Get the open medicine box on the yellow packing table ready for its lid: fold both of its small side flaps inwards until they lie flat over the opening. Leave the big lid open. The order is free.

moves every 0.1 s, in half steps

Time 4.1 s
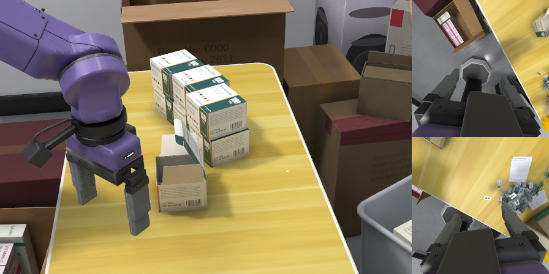C533 R464633413500600500577500436094e393535403 L395603486500600500577500436094e314534467

hold
R502500522502508496500
R505500558506520490500
R506502591509530484500e481508520
R506504604510534480500e485506516
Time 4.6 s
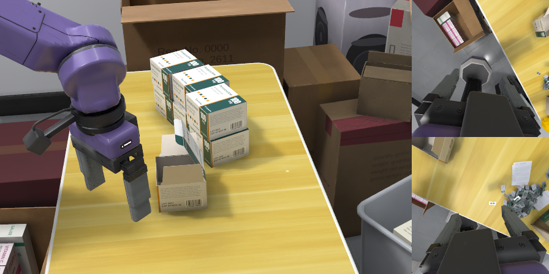C533 R465633423506600503568498427094e391536406 L395604486500600500577500436094e314534467

R507504606510536480500e490506513
R507506606510536480500e493510517
R507504585509528484500e506504500
R504504549506516491500e526488472
Re546476445
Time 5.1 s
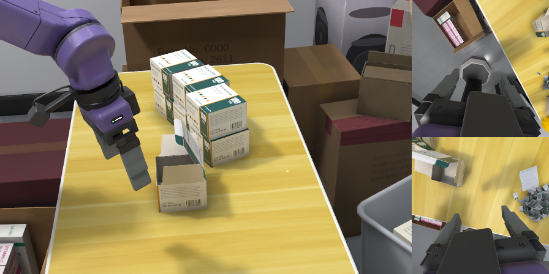C533 R466634441518598505551495414094e391537407 L395604486500600500577500436094e314534467

Re556474432
Re557480428
Re559486429
R499498502e558492431
R499498502e560498432
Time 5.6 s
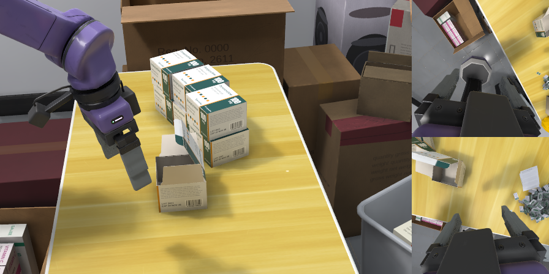C533 R466634441518598506551496414094e403533392 L395604486500600500577500436094e314534467

Re563506430
Re565514429
R501500503501500498460e564520433
R503502529503510493460e541520480
R507506563507522488460
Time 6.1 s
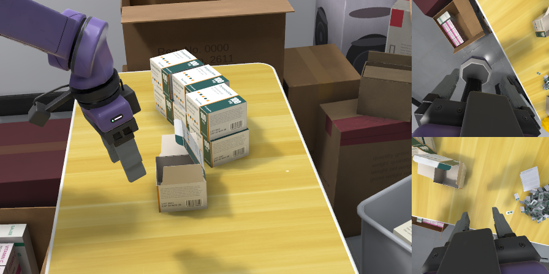C533 R466634443521598507549496413054e417535379 L395603485500600500577500436094e314534467

R506512593509532484478
R505516605509536482500
R506518608510536480500
R507520606511536479500
R507522604511536479500
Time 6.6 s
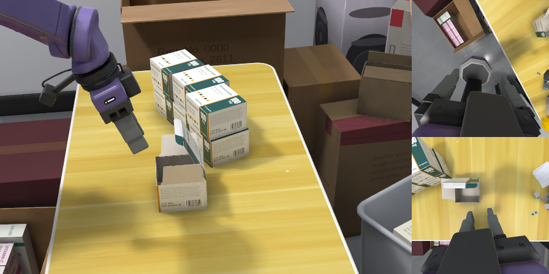C533 R468638465536593505523497403032e410540401 L395604486500600500577500436094e314534467

R506524602510534480500
R503518577508526486500
R500510543506514491500
R501502513
hold
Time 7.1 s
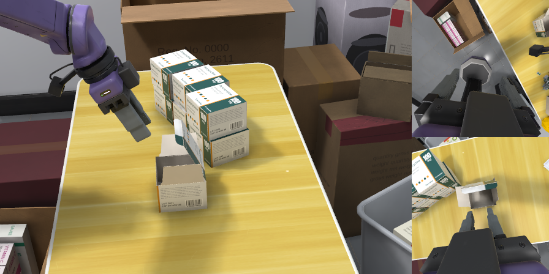C533 R469641477544590503508500400032e404549416 L395604486500600500577500436094e314534467

hold
R522518500
R544534498
R558546495
R557542497500502500500
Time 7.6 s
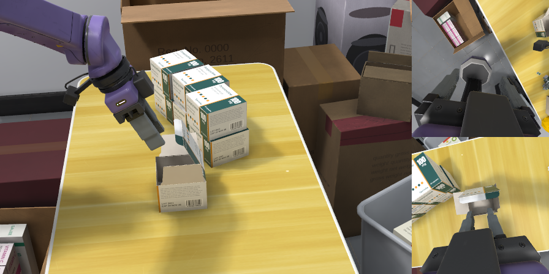C533 R476646477543590503508500400032e408553417 L395604486500600500577500436094e314534467

R546522499
R538500502
R538478502
R544470503
R549468502
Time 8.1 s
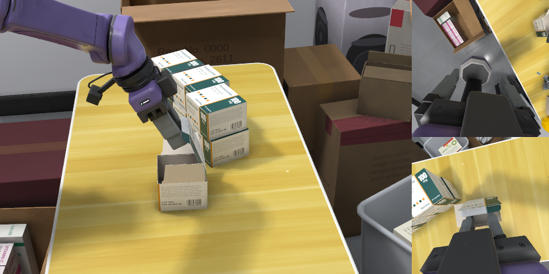C533 R485645478544590503508500400032e414558417 L395603486500600500577500436094e314534467

R547474502
R532480502
hold
R493498501e502496494
R481508503
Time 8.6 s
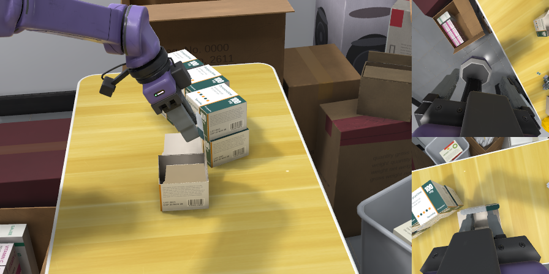C533 R490642478544590503508500400032e417560416 L395604486500600500577500436094e314534467

R474522528498500506500
R470536557495500511506
R470546580494500515500
R471546583494500515500
R479532558495500511500
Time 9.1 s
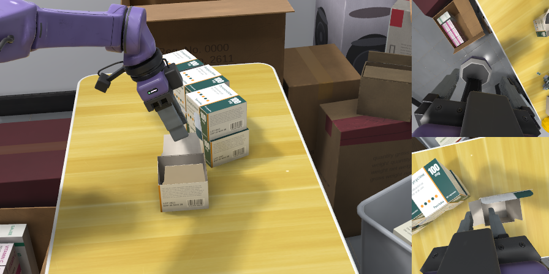C533 R483650491536593499508496400038e419573423 L395604486500600500577500436094e314534467

R489516528
hold
hold
hold
hold
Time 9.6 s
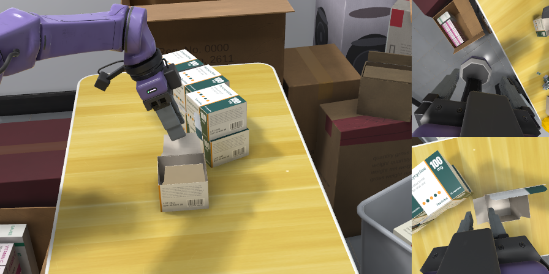C533 R482651493534594499508496400038e419580425 L395604486500600500577500436094e314534467

hold
hold
R500520500
R500540500
R500546496
R501532492
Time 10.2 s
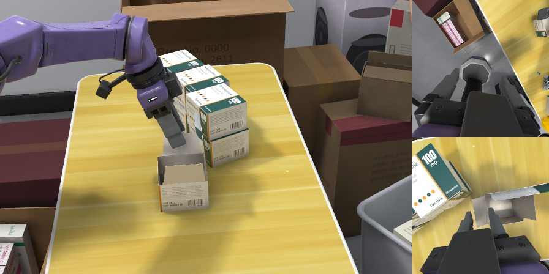C533 R482656493534594499508496400038e419583425 L395604486500600500577500436094e314534467

R500512489
R499496487
R499488487
R502484486
R502482484
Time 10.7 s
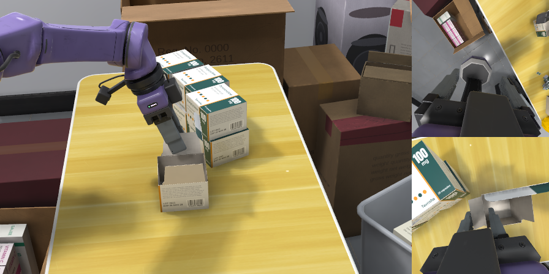C533 R482656490534594499508496400038e419579424 L395604486500600500577500436094e314534467

R501480481500502500500
R500480478
R501482477
R503486476502500501500
R502492475
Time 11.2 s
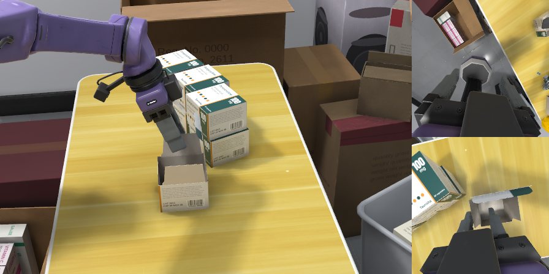C533 R483653486535594499507496400038e419571421 L395604486500600500577500436094e314534467

R502498473
R500500474502500501500
R502506475
R501508477502500501500
R502512479502500501500
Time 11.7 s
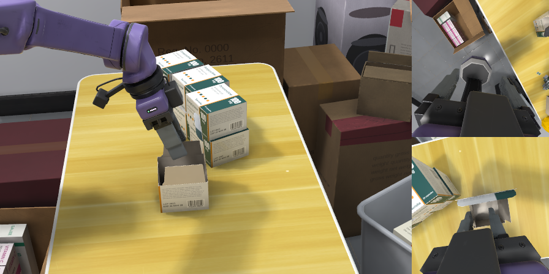C533 R483653480534594501507498400038e420566418 L395604486500600500577500436094e314534467

R501516481
R500520483502500501500
R500520485
R500520489503500499500
R499514491
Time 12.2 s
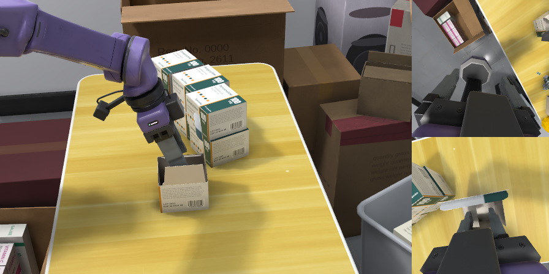C533 R484657477534594502507500400038e420564417 L395604486500600500577500436094e314534467

R501486492
R500454489
R502428486
R500424485
R501432481e498460469
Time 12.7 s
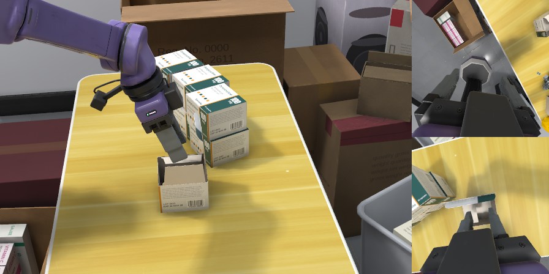C533 R484648474534594503507500400038e419558414 L395604486500600500577500436094e314534467

R503452477
R502496473
R502532473
R501540481
hold
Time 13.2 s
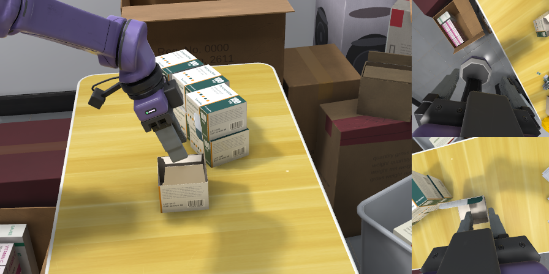C533 R484647469534594503507500400038e419555410 L395604486500600500577500436094e314534467

R499506497
hold
hold
R501518498500500500494
R500534496
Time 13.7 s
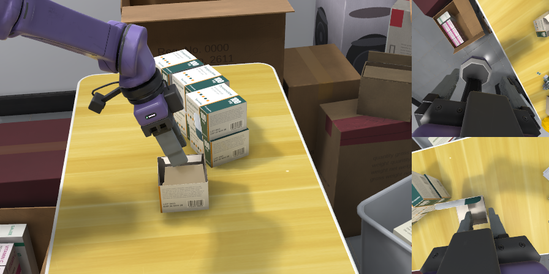C533 R484648469534594503507500400036e419555410 L395603486500600500577500436094e314534467

R500532500500498500500
R500516506
R498502514
R497500518
R498502521
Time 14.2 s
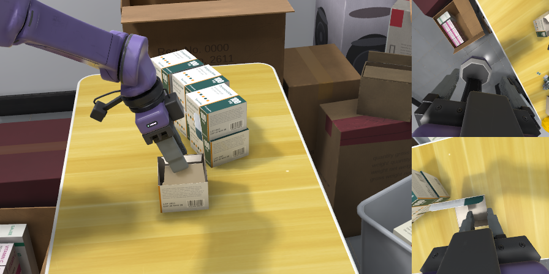C533 R484652470534594503508500400032e420558412 L395603486500600500577500436094e314534467

R498506521
R498508521
R498510521
R498512521
R499514519500500500500
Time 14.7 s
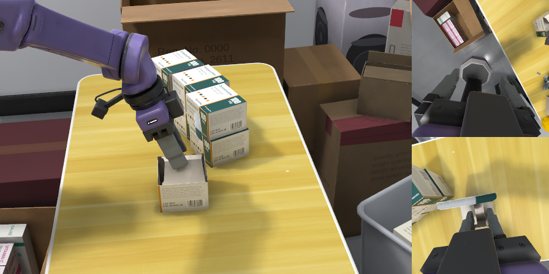C533 R484654475534594503508500400032e420561415 L395604486500600500577500436094e314534467

R498520514
R499520513
R499520508
R500518506
R499516502
